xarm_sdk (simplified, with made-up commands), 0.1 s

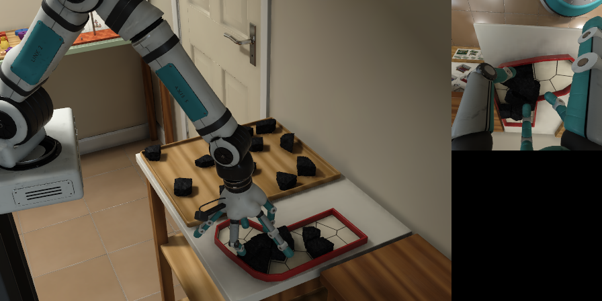R 506 -235 67, 15 0 -99, 66 74 11, 71, tips 0 -43 147, 113 -37 129, 26 35 147, -26 35 147, -109 -35 133. Base. Camera 217 -1089 849, 23 82 -52, 96 -29 -3
arm.set_servo_cartesian([505.7, -234.5, 66.8, 173.9, 6.5, 137.6])
arm.set_gripper_position(383)
arm.move_thumb(0.0, -43.5, 147.0)
arm.move_index(112.6, -36.6, 129.4)
arm.move_middle(25.5, 35.3, 147.0)
arm.move_ring(-25.7, 35.4, 146.8)
arm.move_little(-108.7, -35.2, 133.0)
base.move(0.0, 0.0, 0.0)

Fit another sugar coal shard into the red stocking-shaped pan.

arm.set_servo_cartesian([521.8, -193.5, 74.8, 174.6, 5.7, 133.7])
arm.set_gripper_position(386)
arm.move_thumb(0.0, -43.7, 146.9)
arm.move_index(112.8, -36.6, 129.5)
arm.move_middle(25.6, 35.7, 147.0)
arm.move_ring(-25.9, 35.3, 146.7)
arm.move_little(-110.9, -36.4, 130.8)
base.move(-0.2, -0.2, 0.0)
